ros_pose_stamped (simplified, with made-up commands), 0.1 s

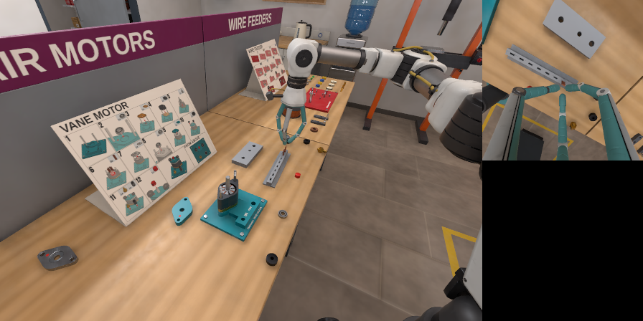R 326 -546 938, 0 0 -100, -35 -94 0, 13, tips 0 -14 199, 11 7 199, -11 6 199. Base. Camera 463 168 1377, 3 -79 -61, -100 -6 4
pose: {position: {x: 0.3264, y: -0.5465, z: 0.9380}, orientation: {x: 0.984, y: -0.180, z: 0.000, w: 0.001}}
gripper: {position: 0.0134}
thumb: {thumb_x: 0.0000, thumb_y: -0.0135, thumb_z: 0.1994}
index: {index_x: 0.0111, index_y: 0.0068, index_z: 0.1992}
middle: {middle_x: -0.0111, middle_y: 0.0063, middle_z: 0.1995}
base: {forward: 0.0000, left: 0.0000, turn_left: 0.000}

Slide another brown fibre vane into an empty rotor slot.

pose: {position: {x: 0.3264, y: -0.5458, z: 0.9326}, orientation: {x: 0.983, y: -0.184, z: 0.000, w: 0.000}}
gripper: {position: 0.0137}
thumb: {thumb_x: 0.0000, thumb_y: -0.0133, thumb_z: 0.1994}
index: {index_x: 0.0109, index_y: 0.0066, index_z: 0.1993}
middle: {middle_x: -0.0106, middle_y: 0.0060, middle_z: 0.1995}
base: {forward: 0.0001, left: -0.0002, turn_left: 0.000}
